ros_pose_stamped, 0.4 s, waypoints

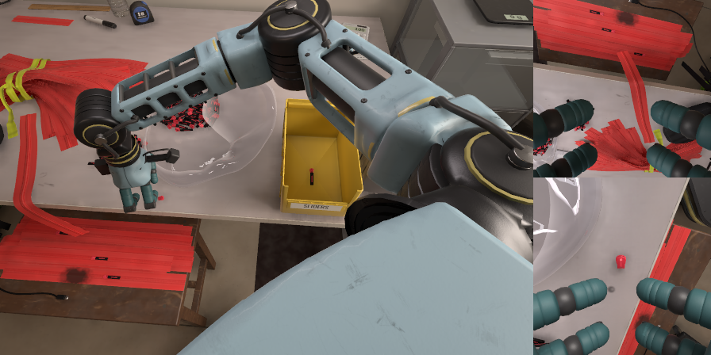R 497 -35 39, 2 4 -100, -88 48 0, 18, tips 19 -17 109, 19 17 109, -19 17 109, -19 -17 109. L 529 226 253, 26 -11 -96, 54 84 5, 36, tips 19 26 110, 19 -26 111, -19 -26 110, -19 26 110. Camera 116 -35 563, 39 -36 -85, -66 -75 1
right_pose: {position: {x: 0.4969, y: -0.0351, z: 0.0389}, orientation: {x: -0.511, y: 0.860, z: 0.012, w: 0.018}}
right_gripper: {position: 0.0181}
right_thumb: {thumb_x: 0.0186, thumb_y: -0.0172, thumb_z: 0.1090}
right_index: {index_x: 0.0186, index_y: 0.0171, index_z: 0.1091}
right_middle: {middle_x: -0.0186, middle_y: 0.0171, middle_z: 0.1091}
right_ring: {ring_x: -0.0186, ring_y: -0.0173, ring_z: 0.1094}
left_pose: {position: {x: 0.5286, y: 0.2256, z: 0.2532}, orientation: {x: 0.282, y: 0.949, z: -0.017, w: 0.142}}
left_gripper: {position: 0.0363}
left_thumb: {thumb_x: 0.0186, thumb_y: 0.0261, thumb_z: 0.1104}
left_index: {index_x: 0.0186, index_y: -0.0265, index_z: 0.1108}
left_middle: {middle_x: -0.0186, middle_y: -0.0258, middle_z: 0.1103}
left_ring: {ring_x: -0.0186, ring_y: 0.0261, ring_z: 0.1104}

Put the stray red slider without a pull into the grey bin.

right_pose: {position: {x: 0.4965, y: -0.0372, z: -0.0119}, orientation: {x: -0.514, y: 0.857, z: 0.008, w: 0.018}}
right_index: {index_x: 0.0186, index_y: 0.0172, index_z: 0.1090}
right_middle: {middle_x: -0.0186, middle_y: 0.0172, middle_z: 0.1090}
right_ring: {ring_x: -0.0186, ring_y: -0.0169, ring_z: 0.1093}
left_pose: {position: {x: 0.5288, y: 0.2257, z: 0.2530}, orientation: {x: 0.282, y: 0.949, z: -0.018, w: 0.142}}
left_gripper: {position: 0.0362}
left_thumb: {thumb_x: 0.0186, thumb_y: 0.0260, thumb_z: 0.1108}
left_index: {index_x: 0.0186, index_y: -0.0264, index_z: 0.1109}
left_middle: {middle_x: -0.0186, middle_y: -0.0260, middle_z: 0.1107}
left_ring: {ring_x: -0.0186, ring_y: 0.0263, ring_z: 0.1105}
